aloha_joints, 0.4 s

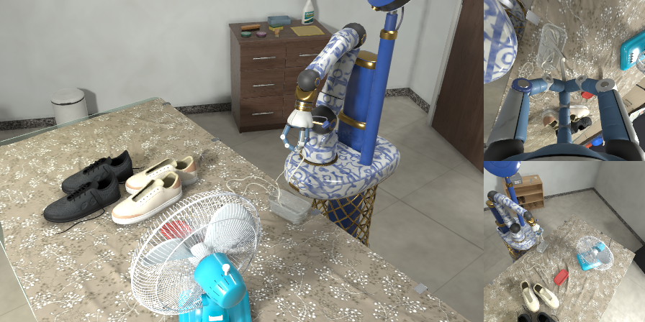R joints -7 -28 11 136 9 53 12, 311 112 273, 29 13 -95, 96 1 29, 0, tips 0 -8 134, 6 4 134, -7 5 134. Torso joints 467. Camera 1307 1118 1154, -50 -67 -55, -80 60 0
[-0.126, -0.492, 0.194, 2.382, 0.164, 0.927, 0.208, 0.00, 0.000, -0.008, 0.134, 0.006, 0.004, 0.134, -0.007, 0.005, 0.134, 0.467]

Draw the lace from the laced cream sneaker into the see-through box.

[0.013, -0.364, 0.300, 2.365, 0.165, 0.907, 0.564, 0.00, 0.000, 0.000, 0.127, -0.004, -0.002, 0.125, 0.003, -0.002, 0.125, 0.467]
